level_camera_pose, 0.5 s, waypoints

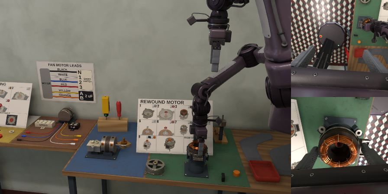R 255 672 1127, 0 100 1, 4 1 -100, 97. L 236 211 901, 0 100 0, 19 0 98, 110. Base. Camera 1606, 0 35 94, 100 0 0
R564668532500600501504501400097 L559553475500600500519500598110 B500500500

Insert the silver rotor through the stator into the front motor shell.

R565656533
